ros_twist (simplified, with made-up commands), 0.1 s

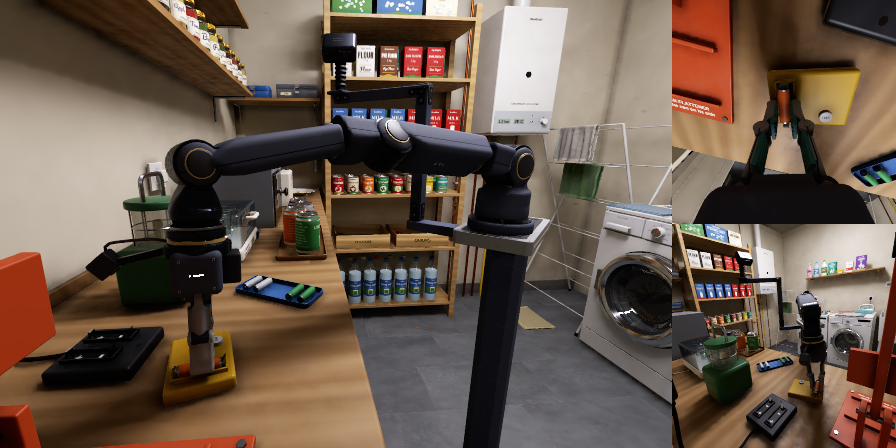R 718 -180 43, 10 6 -99, -48 -87 -10, 15. Camera 867 158 288, -74 -62 -24, -64 77 0

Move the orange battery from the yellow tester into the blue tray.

twist: {linear: {x: 0.000, y: 0.001, z: 0.000}, angular: {x: 0.00, y: 0.00, z: 0.00}}
gripper: {position: 0.000}
